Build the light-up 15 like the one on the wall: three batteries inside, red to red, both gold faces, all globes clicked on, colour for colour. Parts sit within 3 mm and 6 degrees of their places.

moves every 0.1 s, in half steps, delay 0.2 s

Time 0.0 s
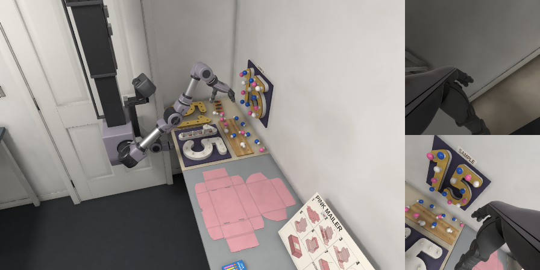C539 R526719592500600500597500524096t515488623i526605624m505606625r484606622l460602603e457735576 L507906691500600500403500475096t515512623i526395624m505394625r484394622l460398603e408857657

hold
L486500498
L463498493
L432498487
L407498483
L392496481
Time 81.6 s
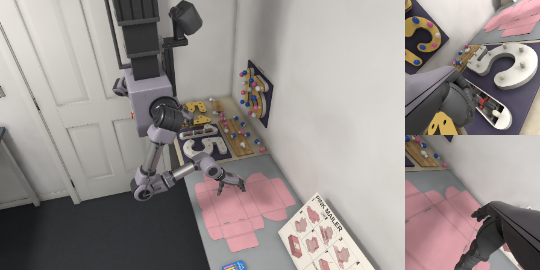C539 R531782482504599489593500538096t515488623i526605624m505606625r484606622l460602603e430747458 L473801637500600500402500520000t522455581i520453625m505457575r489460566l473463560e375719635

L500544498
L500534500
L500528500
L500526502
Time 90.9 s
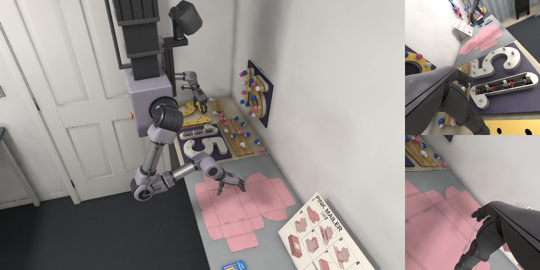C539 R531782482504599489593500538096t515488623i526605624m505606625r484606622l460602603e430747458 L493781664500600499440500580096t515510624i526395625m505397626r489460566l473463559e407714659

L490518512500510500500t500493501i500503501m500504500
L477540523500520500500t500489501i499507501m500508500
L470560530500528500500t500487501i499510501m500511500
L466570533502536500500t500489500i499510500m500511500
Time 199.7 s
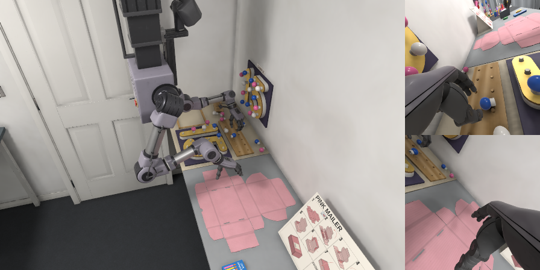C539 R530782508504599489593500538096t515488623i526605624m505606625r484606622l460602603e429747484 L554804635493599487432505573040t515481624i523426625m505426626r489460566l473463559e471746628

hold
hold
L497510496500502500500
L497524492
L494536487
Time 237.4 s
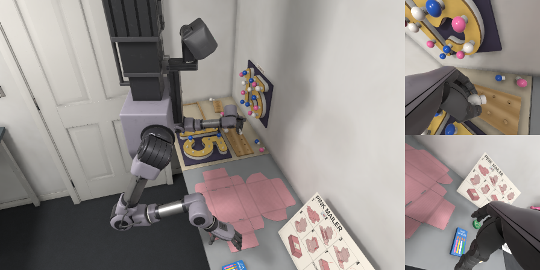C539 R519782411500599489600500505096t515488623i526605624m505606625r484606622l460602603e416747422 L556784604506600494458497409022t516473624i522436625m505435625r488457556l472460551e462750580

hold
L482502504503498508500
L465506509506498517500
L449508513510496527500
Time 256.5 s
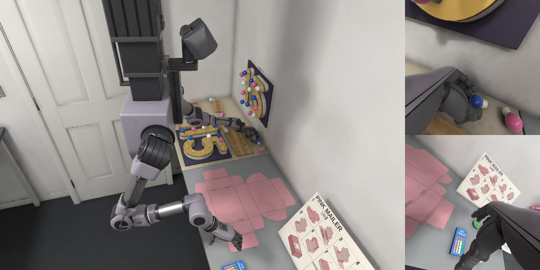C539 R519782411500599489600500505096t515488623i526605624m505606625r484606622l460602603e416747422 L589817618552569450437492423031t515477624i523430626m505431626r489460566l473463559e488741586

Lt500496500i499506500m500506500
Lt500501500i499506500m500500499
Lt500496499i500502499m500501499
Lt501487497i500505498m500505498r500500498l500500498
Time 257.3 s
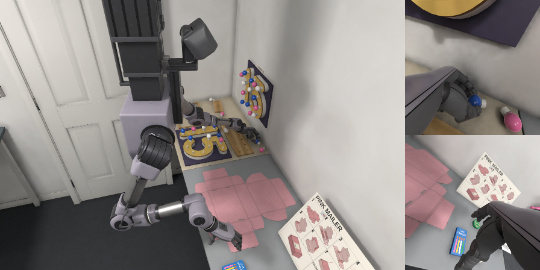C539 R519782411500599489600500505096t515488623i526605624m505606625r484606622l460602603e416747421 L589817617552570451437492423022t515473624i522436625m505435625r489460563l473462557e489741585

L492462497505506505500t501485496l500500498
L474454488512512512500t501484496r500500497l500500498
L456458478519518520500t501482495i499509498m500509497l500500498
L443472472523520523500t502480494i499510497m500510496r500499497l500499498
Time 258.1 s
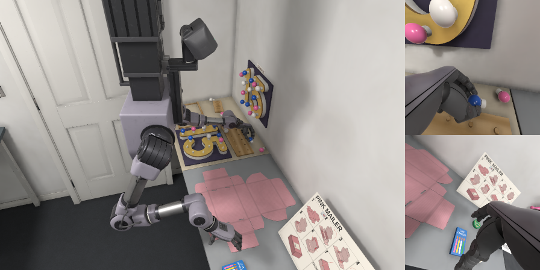C539 R519782411500599489600500505096t515488623i526605624m505606625r484606622l460602603e416747421 L574808611527588460425494434022t515473624i522437625m505435625r488459557l473462552e466745589

L421484457527518522500r500499499l500499499
L416480451531518520500
L414476450533516518500
L417472455534514513500
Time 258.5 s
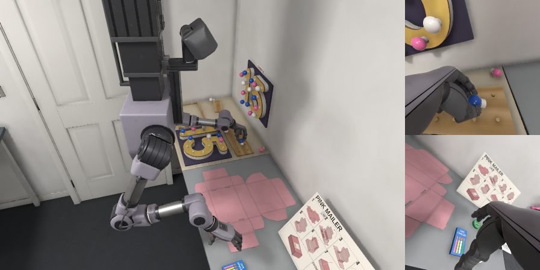C539 R519782411500599489600500505096t515488623i526605624m505606625r484606622l460602603e416747421 L557805604509597478418494443022t515473624i522437625m505435625r488457556l472461551e452745589

L418470463536512511500
L422472475538510509500
L425474484539506507500
L428480494539502507500
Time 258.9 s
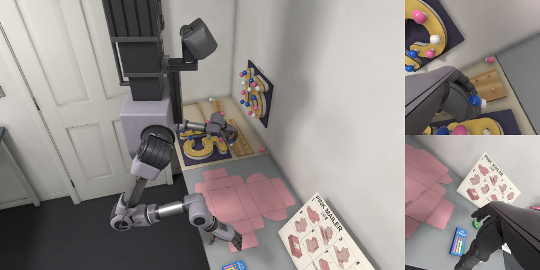C539 R519782411500599489600500505096t515488623i526605624m505606625r484606622l460602603e416747421 L540798597500600503414502449022t515473624i522437625m505435625r488457555l472460551e436745583

L431484498539502505500
L429488500541500504500
L427492496541498504500
L420500491539494503500
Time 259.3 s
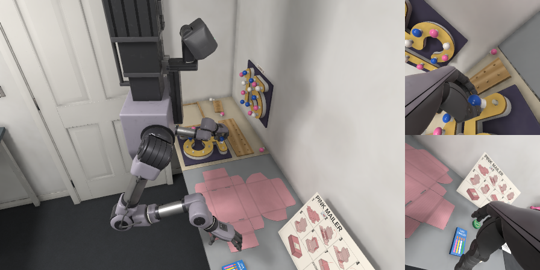C539 R519782411500599489600500505096t515488623i526605624m505606625r484606622l460602603e416747421 L525794598498595532413514452022t515473624i522437625m505435625r488457555l472460551e423745573

L417510487536492501500
L438530489524492501500
L469544492512496500500
L493534497
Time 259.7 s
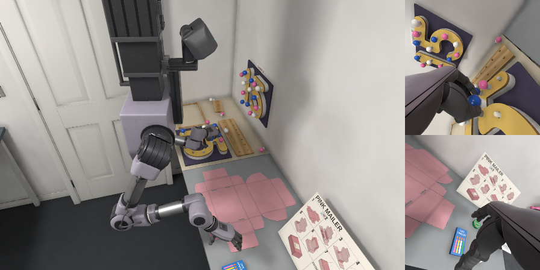C539 R519782411500599489600500505096t515488623i526605624m505606625r484606622l460602603e416747422 L511794597495585552415524453022t515473624i522437625m505435625r488457555l472460551e414743563

L498520500
hold
hold
hold
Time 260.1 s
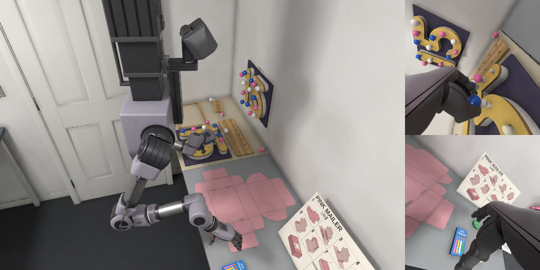C539 R519782411500599489600500505096t515488623i526605624m505606625r484606622l460602603e416747422 L508800597495583555416526453022t515473624i522437625m505435625r488457555l472460551e412743559

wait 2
L502500500500500502500
L506502497503498508500
L506504497503498508500
L504506497
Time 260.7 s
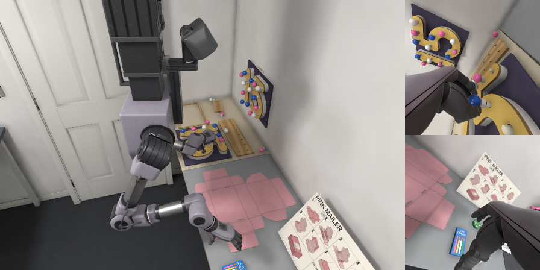C539 R519782411500599489600500505096t515488623i526605624m505606625r484606622l460602603e416747421 L509800597493583555415524453022t515473624i522437625m505435625r488457555l472460551e413743558

L500506502502500502500
L500506502
L500508500
L500510498
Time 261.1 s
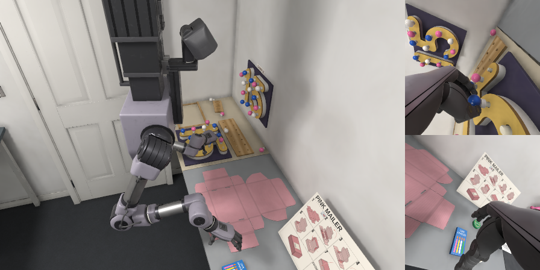C539 R519782411500599489600500505096t515488623i526605624m505606625r484606622l460602603e416747421 L509801597491582557415523453022t515473624i522437625m505435625r488457555l472460551e414744557

L498510500
L500510500
L500508500
hold
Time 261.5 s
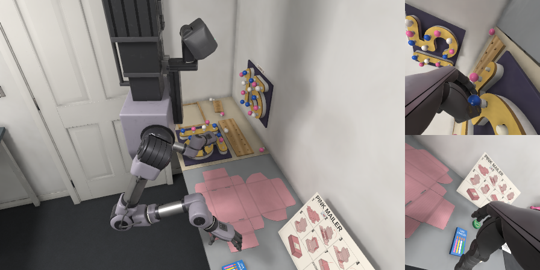C539 R519782411500599489600500505096t515488623i526605624m505606625r484606622l460602603e416747421 L509803597491582557415523453022t515473624i522437625m505435625r488457555l472460551e415745557

hold
hold
Lt501490498i500504499m500505499
Lt500501500i500501500m500501500
Li500499500m500499500
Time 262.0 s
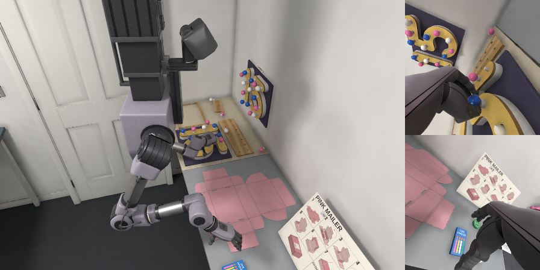C539 R519782411500599489600500505096t515488623i526605624m505606625r484606622l460602603e416747421 L509804597491582557415523453022t515473624i522436625m505435625r488457555l472460551e415745557

hold
Lt500500499i500499500m500499500
Lt500501500i500499500m500499500
Lt500504500i501495500m500495500r500500501
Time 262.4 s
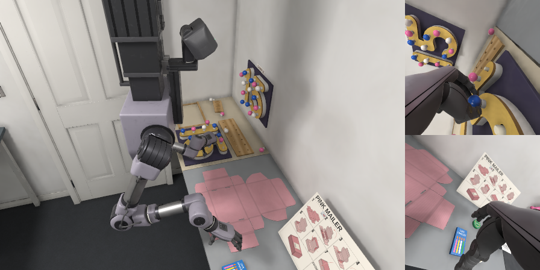C539 R519782411500599489600500505096t515488623i526605624m505606625r484606622l460602603e416747421 L509804597491582557415523453026t515475624i522435626m505434625r488457555l472460551e415745557

Lt500505500i501493500m500493500r500502505l500501504
Lt500503500m500495500r500503506
Lm500498500r500502507l500501505
L502492498500498498500t500501500i500498500m500499500r500501506l500501505
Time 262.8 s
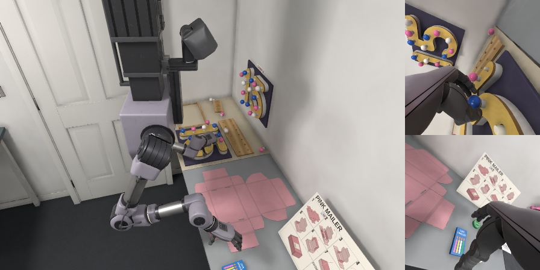C539 R519782411500599489600500505096t515488623i526605624m505606625r484606622l460602603e416747421 L509804597491582557415523453036t515480624i523428626m505428625r489459560l473461554e415745557

L505478495497494496500i500498500m500498500r500500504
L508470497497486490500l500501503
L512470502496476484500r500500501
L513474504495468478500l500500501
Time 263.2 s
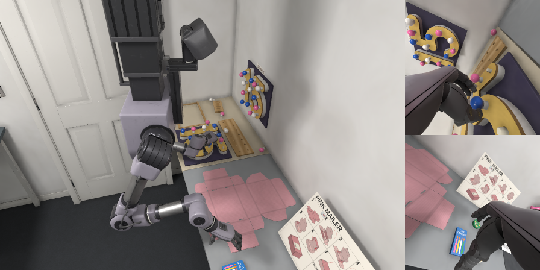C539 R519782411500599489600500505096t515488623i526605624m505606625r484606622l460602603e416747421 L510800596491583555418525448039t515480624i523426626m505426625r489460565l473462559e415745555

L515476506493466477500
L513478506493466477500
L511478507495466478500
L511480505495466478500
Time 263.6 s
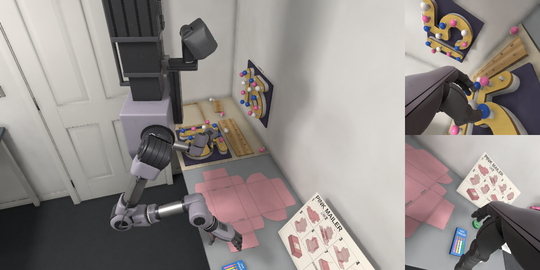C539 R519782411500599489600500505096t515488623i526605624m505606625r484606622l460602603e416747421 L512796597492587549434533432039t515480624i523426626m505425625r489460566l473463560e419747554

L510480503495466477500
L510482503495468477500
L511482505495468478500
L508482503495468478500
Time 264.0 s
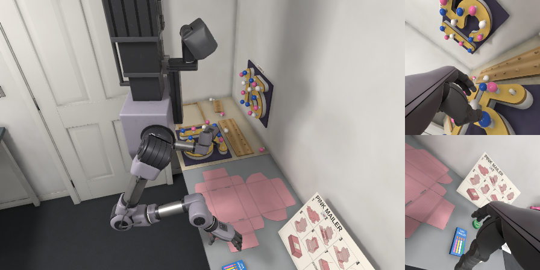C539 R519782411500599489600500505096t515488623i526605624m505606625r484606622l460602603e416747421 L515792597496590544459538417039t515480624i523426626m505425625r489460566l473462560e424750552

L508480503495466477500
L508482501497466476500
L508482501497466478500
L508482499497466478500
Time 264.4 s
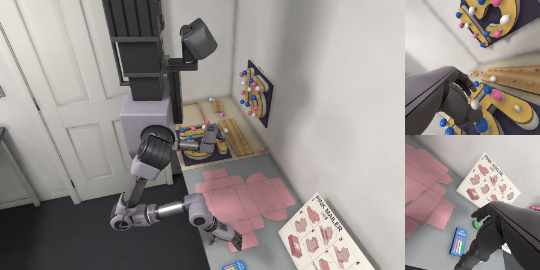C539 R519782411500599489600500505096t515488623i526605624m505606625r484606622l460602603e416747421 L517788598502592540489539409039t515480624i523426626m505425625r489460566l473462560e432753551

L506482499495466478500
L506482499495466478500
L508480499497466478500
L508480497497470480500
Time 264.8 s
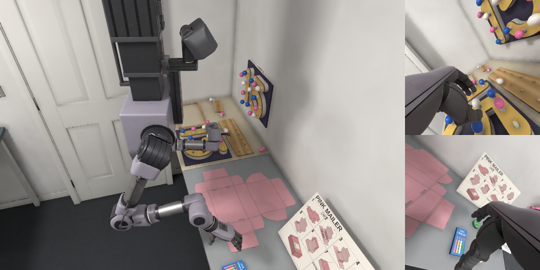C539 R519782411500599489600500505096t515488623i526605624m505606625r484606622l460602603e416747422 L518784598506592538514537408039t515480624i523426626m505425625r489460566l473462560e437755550

L506486497498476486500
L504490497499484490500
L502496500
hold
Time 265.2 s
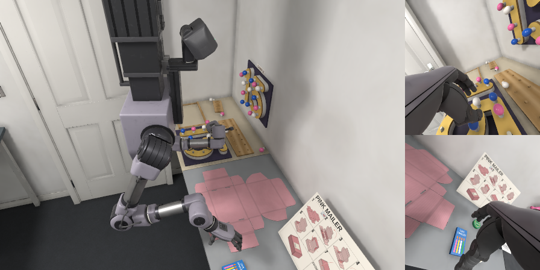C539 R519782411500599489600500505096t515488623i526605624m505606625r484606622l460602603e416747421 L520781597511592538537531413039t515480624i523426626m505425625r489460566l473462560e444756549

hold
hold
B500501499
B500505492
B501513480
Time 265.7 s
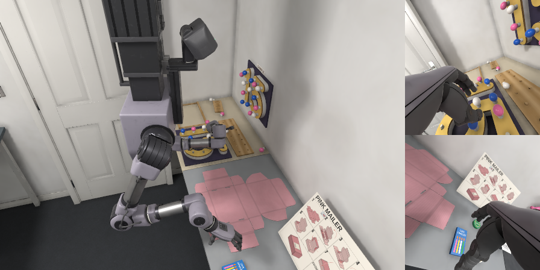C539 R519782411500599489600500505096t515488623i526605624m505606625r484606622l460602603e416747421 L520781597511592537538531413039t515480624i523426626m505425625r489460566l473462560e444756549

B502523464
B503532449
B504539438
B506545429
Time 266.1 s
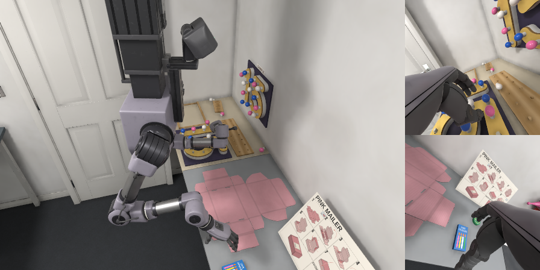C539 R514782412499599489600500498096t515488623i526605624m505606625r484606622l460602603e413747428 L528781598514592537532531410039t515480624i523426626m505425625r489460566l473462560e448756554

B506547426
B506548423
B506546425
B506544430
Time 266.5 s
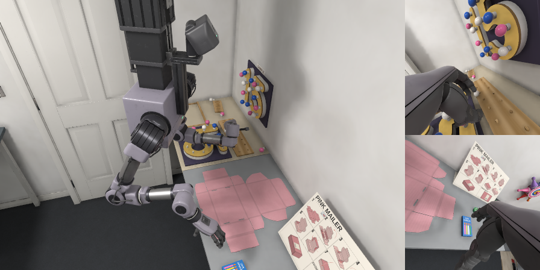C539 R501782419497599489598500478096t515488623i526605624m505606625r484606622l460602603e405747453 L552780598521592533513531406039t515480624i523426626m505425625r489460566l473462560e464756570

B505539438
B503531450
B502522463
B501512480
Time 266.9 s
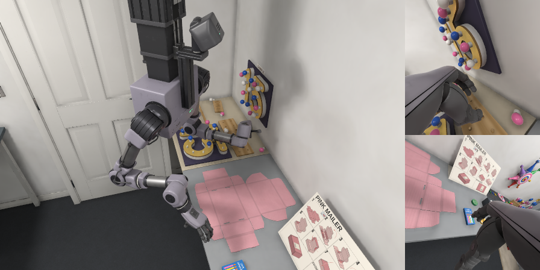C539 R489782428495599490591500458096t515488623i526605624m505606625r484606622l460602603e402747485 L576780592527592528493531405039t515480624i523426626m505425625r489460566l473462560e487756585

hold
hold
hold
hold
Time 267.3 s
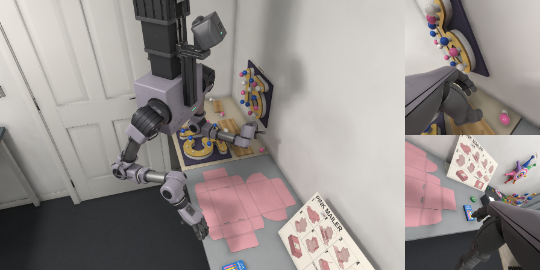C539 R487782429495599490589500455096t515488623i526605624m505606625r484606622l460602603e402747490 L580781591528592527490531405039t515480624i523426626m505425625r489460566l473462560e490756586

hold
hold
hold
L504512499497494496500
L506524499493486493500
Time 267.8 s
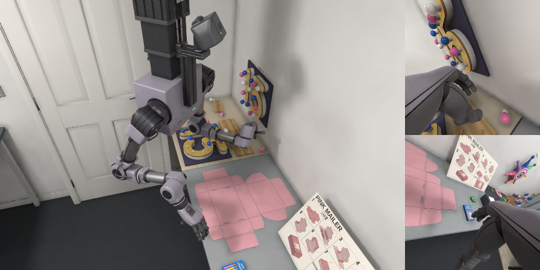C539 R487782429495599490589500455096t515488623i526605624m505606625r484606622l460602603e402747489 L579781591528592527490531405039t515480624i523426626m505425625r489460566l473462560e490756586

L510536499490478489500
L510542499488472486500
L512544498486470484500
L512542500486470484500
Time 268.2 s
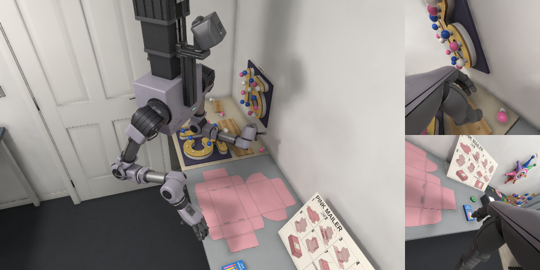C539 R487782429495599490589500455096t515488623i526605624m505606625r484606622l460602603e402747489 L581786590530592526502526404039t515480624i523426626m505425625r489460566l473462560e493757585

L512542500486470484500
L510540501486470484500
L510540503484470484500
L513540504486470484500
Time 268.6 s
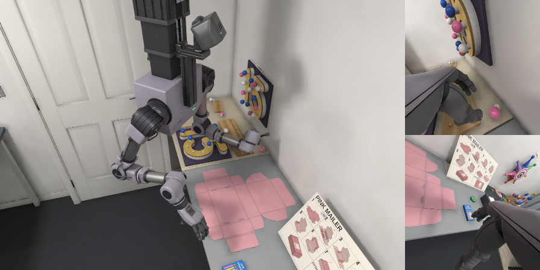C539 R487782429495599490589500455096t515488623i526605624m505606625r484606622l460602603e402747489 L584795590536590523526515404039t515480624i523426626m505425625r489460566l473462560e498757584

L515544504486470484500
L515546504486470486500
L513540506488478490500
L513532508493488493500
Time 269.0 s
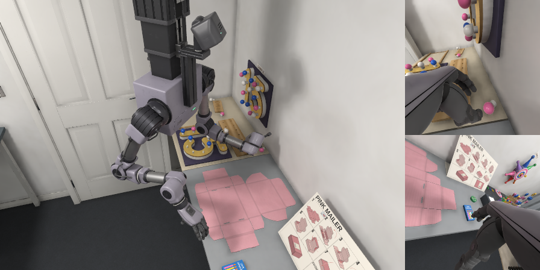C539 R487782429495599490589500455096t515488623i526605624m505606625r484606622l460602603e402747489 L587804591541588522547501411039t515480624i523426626m505425625r489460566l473462560e504757584

L507518505
hold
hold
hold
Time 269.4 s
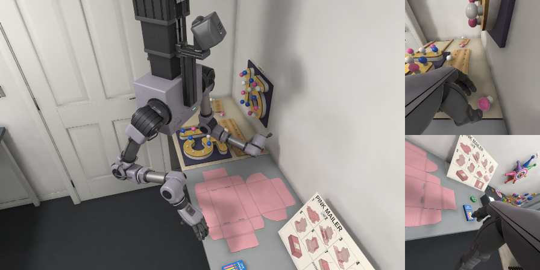C539 R487782429495599490589500455096t515488623i526605624m505606625r484606622l460602603e402747489 L589809592543587522554495416039t515480624i523426626m505425625r489460566l473462560e506757585

L500500500
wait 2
L506510501504498497500
L515522504505498495500
L521532509
L524534515t500499500i500503500m500502500
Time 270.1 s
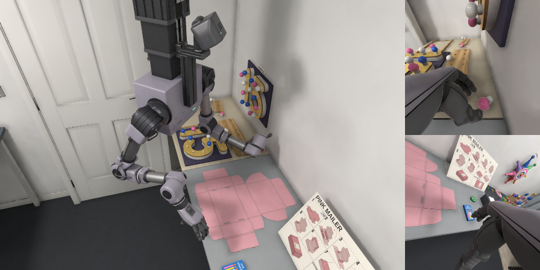C539 R487782429495599490589500455096t515488623i526605624m505606625r484606622l460602603e402747489 L590811592544587524554496416039t515480624i523426626m505425625r489460566l473462560e507757584

L520526515t500495500i499506500m500505500
L514516510
L507508505t500496500i499506500m500505500
Lt500496500i499506500m500505500
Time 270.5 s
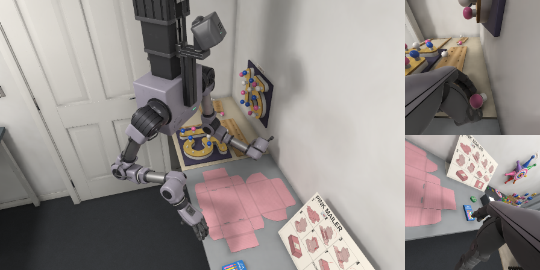C539 R487782429495599490589500455096t515488623i526605624m505606625r484606622l460602603e402747489 L594816595545586525554496416033t515478624i523430626m505429625r489460566l473462560e512757583

L500502500i499506500m500505500
Lt500496500m500505500
Lt501497499i500503499m500501499
Lt501489497i500506498m500504498r500499498l500500498
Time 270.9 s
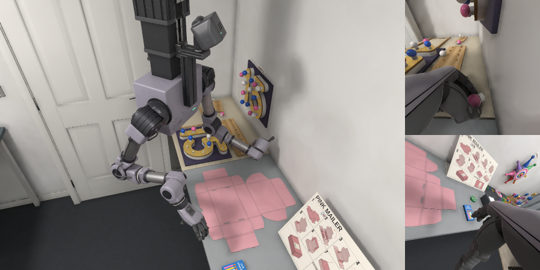C539 R487782429495599490589500455096t515488623i526605624m505606625r484606622l460602603e402747489 L595817595545586524554496416025t515475624i522435626m505434625r489460566l473462560e512757583

Lt502482495i499510497m500507497r500500497
Lt502480494i499511496m500508497l500500497
L498496498m500508497r500500497
L495476497498498502500t501480494m500508497r500500497l500500498
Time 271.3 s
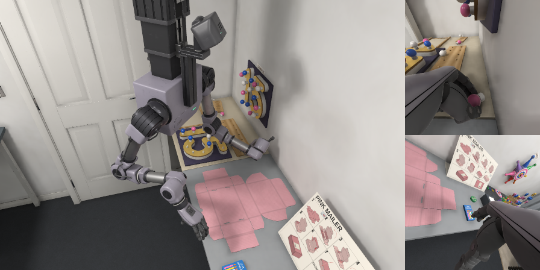C539 R487782429495599490589500455096t515488623i526605624m505606625r484606622l460602603e402747489 L595817595545586524554496416023t515474624i522436626m505435625r489460564l473462558e512757583

L491458495493496505500i499511497l500500498
L479458491483494510500r500500497l500500498
L462474485474494516500
L453490482470494518500r500499497l500499498
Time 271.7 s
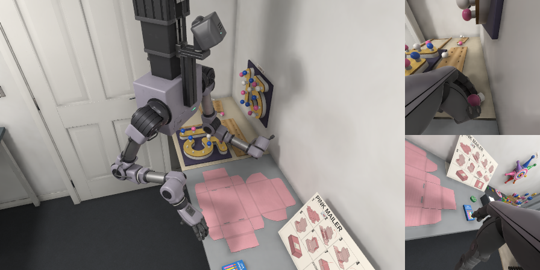C539 R487782429495599490589500455096t515488623i526605624m505606625r484606622l460602603e402747489 L593812594543588522556494417022t514473624i522437625m505435625r489460560l473462555e511756586

L451498485469496521500
L451492493467498521500
L450478503466502517500t503480494r500499499l500499498
L442462518468512515500
